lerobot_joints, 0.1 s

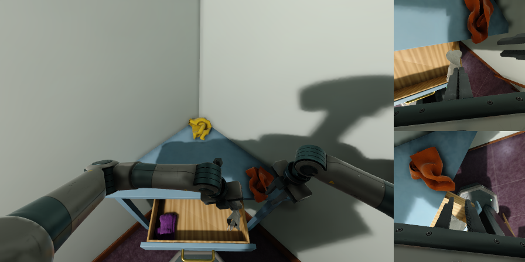R joints 22 58 -46 133 -121 93 -49, 373 -295 932, -3 8 -100, -95 -32 0, 29. L joints 45 12 -85 121 -136 81 -81, 339 -140 927, -1 -42 -91, -2 -91 42, 2. Torso joints 875. Base. Head 0 49. Camera 133 -3 1597, 66 0 -75, 0 -100 0
{"right_j1.pos": 22.3, "right_j2.pos": 58.4, "right_j3.pos": -46.1, "right_j4.pos": 133.3, "right_j5.pos": -120.9, "right_j6.pos": 93.0, "right_j7.pos": -48.8, "right_grip.pos": 22, "left_j1.pos": 45.3, "left_j2.pos": 12.2, "left_j3.pos": -85.4, "left_j4.pos": 120.6, "left_j5.pos": -135.6, "left_j6.pos": 81.3, "left_j7.pos": -80.9, "left_grip.pos": 2, "t1.pos": 874.7, "forward.pos": 0.0, "left.pos": 0.0, "turn_left.pos": 0.0, "pan.pos": 0.0, "tilt.pos": 48.6}

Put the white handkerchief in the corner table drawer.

{"right_j1.pos": 22.3, "right_j2.pos": 58.4, "right_j3.pos": -46.1, "right_j4.pos": 133.3, "right_j5.pos": -120.9, "right_j6.pos": 93.0, "right_j7.pos": -48.8, "right_grip.pos": 22, "left_j1.pos": 42.7, "left_j2.pos": 11.8, "left_j3.pos": -87.7, "left_j4.pos": 117.1, "left_j5.pos": -139.0, "left_j6.pos": 77.9, "left_j7.pos": -82.3, "left_grip.pos": 0, "t1.pos": 874.7, "forward.pos": 0.0, "left.pos": -0.1, "turn_left.pos": 0.0, "pan.pos": 0.0, "tilt.pos": 48.6}
